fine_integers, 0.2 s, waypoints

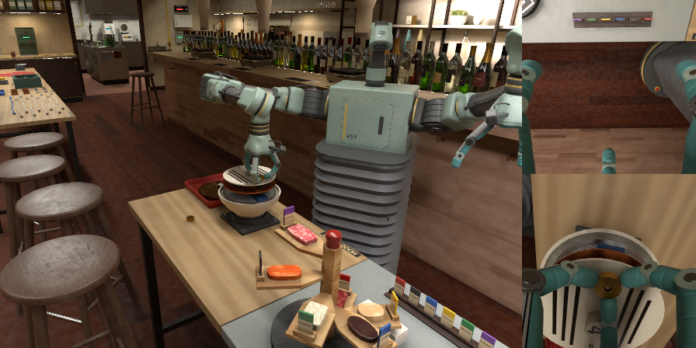R 409 -244 955, 0 0 -100, 68 -74 0, 26, tips 0 -21 133, 18 11 133, -18 10 133. L 527 364 1141, 0 0 -100, 0 -100 0, 142, tips 0 82 147, 71 -41 147, -71 -41 147. Base. Camera 1375 259 1411, -82 -43 -37, -46 89 0
40851,-24423,95514,-29229,-11404,-18,2608,0,-2079,13293,1836,1069,13282,-1829,1047,13305,52662,36407,114074,31401,10,-19,14210,0,8200,14657,7109,-4104,14653,-7109,-4104,14653,0,0,0

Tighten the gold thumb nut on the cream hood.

40865,-24441,95203,-27684,-14759,6,2293,0,-1979,13193,1536,869,13081,-1529,847,13105,52657,36400,114076,31408,11,-22,14210,0,8201,14657,7110,-4104,14653,-7109,-4105,14653,-4,-1,2
